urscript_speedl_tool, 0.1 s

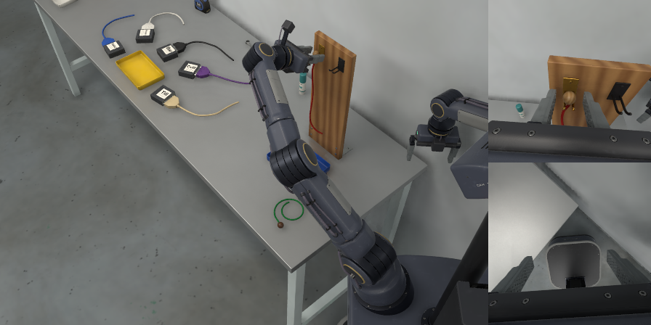R 497 1242 1015, 0 100 0, 99 0 -12, 110. L 149 968 1189, 71 42 56, 62 0 -78, 40. Camera 2167, -4 77 63, 100 5 0

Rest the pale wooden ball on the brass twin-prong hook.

speedl(in_tool([0.000, 0.000, 0.000, 0.00, 0.00, 0.00]), a=5) # right
rq_move(0) # right
speedl(in_tool([0.002, 0.000, -0.003, 0.00, 0.03, -0.02]), a=5) # left
rq_move(69) # left
